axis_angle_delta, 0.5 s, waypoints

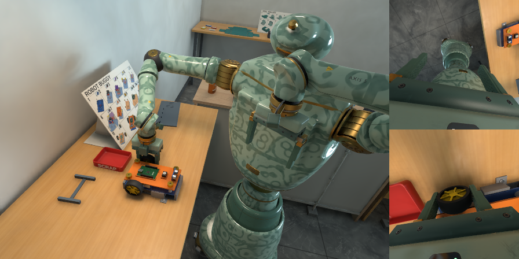R 405 -328 41, -3 -1 -100, -52 85 0, 63. L 330 100 351, 0 0 -100, 0 -100 0, 110. Base. Camera 817 280 728, -61 -55 -57, -71 70 9

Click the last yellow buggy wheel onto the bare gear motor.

right position: 0.3 0.2 0.0; rotation: -0.50 0.75 -0.44 0.1; gripper: 5.3
left position: 0.3 0.2 -0.1; rotation: -0.57 0.82 0.00 0.2
base: 0.0 0.0 0.1
